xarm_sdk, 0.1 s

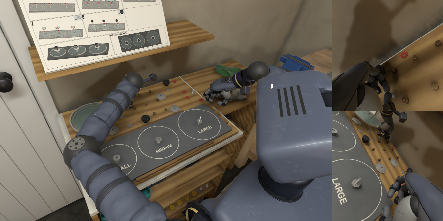R 446 -258 99, 6 1 -100, 85 53 6, 8, tips 17 31 106, 18 63 108, 6 43 74, -10 41 64, -21 39 59. L 688 38 33, 0 0 -100, -100 -6 0, 0, tips 18 -36 105, 19 -52 107, 6 -43 72, -10 -40 63, -21 -39 57. Base. Camera 12 306 671, 59 -43 -68, -55 -84 5
right.set_servo_cartesian([446.1, -258.1, 98.7, 176.8, 1.2, 121.8])
right.set_gripper_position(67)
right.move_thumb(17.5, 30.7, 106.4)
right.move_index(18.3, 63.1, 108.3)
right.move_middle(6.5, 43.5, 74.1)
right.move_ring(-9.6, 41.5, 64.4)
right.move_little(-21.5, 39.4, 58.9)
left.set_servo_cartesian([688.1, 37.8, 32.9, 179.9, 0.0, -86.5])
left.set_gripper_position(0)
left.move_thumb(17.8, -36.0, 105.4)
left.move_index(19.1, -52.4, 107.3)
left.move_middle(6.5, -43.3, 71.7)
left.move_ring(-9.8, -40.2, 63.2)
left.move_little(-21.1, -39.2, 57.0)
base.move(0.0, 0.0, 0.0)

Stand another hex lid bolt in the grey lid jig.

right.set_servo_cartesian([451.5, -307.1, 112.3, 178.7, 0.5, 126.1])
right.set_gripper_position(69)
right.move_thumb(17.5, 30.6, 106.3)
right.move_index(18.3, 63.1, 108.2)
right.move_middle(6.5, 43.6, 73.8)
right.move_ring(-9.6, 41.0, 65.0)
right.move_little(-21.4, 39.4, 59.8)
left.set_servo_cartesian([686.2, 37.9, 40.4, 179.9, 0.0, -86.8])
left.move_thumb(17.8, -41.0, 103.3)
left.move_index(20.0, -47.3, 105.1)
left.move_middle(6.5, -43.3, 68.6)
left.move_ring(-9.8, -40.3, 61.1)
left.move_little(-20.2, -39.7, 55.0)
base.move(0.2, 0.0, 0.0)
